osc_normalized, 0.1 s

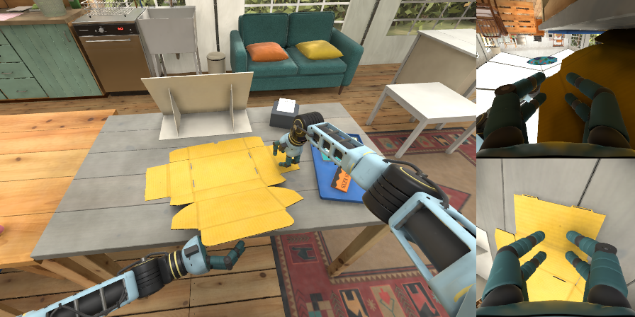R 681 -236 813, 33 12 -94, -88 -31 -35, 30, tips 19 -23 131, 19 24 131, -19 24 131, -19 -23 131. L 355 -26 866, 28 -96 7, 96 28 0, 29, tips 19 23 131, 19 -23 131, -19 -23 131, -19 23 131. Base. Head -6 46. Camera 134 -9 1392, 69 -7 -72, -10 -99 0

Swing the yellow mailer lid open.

[-0.002, 0.001, -0.021, 0.000, 0.000, 0.000, 0.46, 0.000, 0.000, 0.000, 0.000, 0.000, 0.000, 0.000, 0.000, 0.000, 0.000, 0.000, 0.000, 0.037, -0.020, 0.035, -0.005, -0.003, 0.013, 0.48, 0.000, 0.000, 0.000, 0.000, 0.000, 0.000, 0.000, 0.000, 0.000, 0.000, 0.000, 0.000, 0.000, 0.000, 0.000, 0.000, 0.000]
